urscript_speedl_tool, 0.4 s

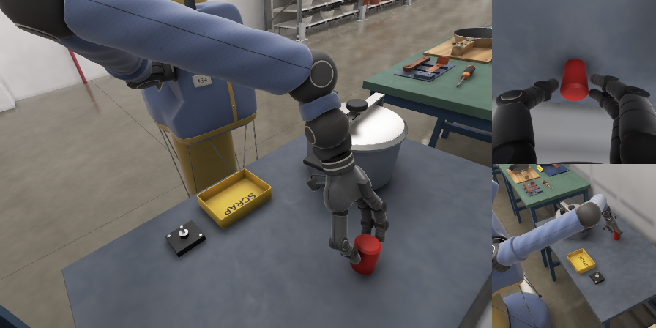R 196 494 357, 28 91 -30, 72 0 69, 55, tips 0 -39 176, 15 38 177, -15 40 178. Base. Camera 1322, -6 59 80, 99 10 0

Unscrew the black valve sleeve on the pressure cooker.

speedl(in_tool([-0.036, 0.013, -0.111, 0.00, 0.00, 0.03]), a=5)
rq_move(157)
set_thumb([0.000, 0.000, 0.000])
set_index([0.000, 0.001, 0.003])
set_middle([0.000, -0.004, 0.000])
set_base([0.000, 0.000, 0.000])
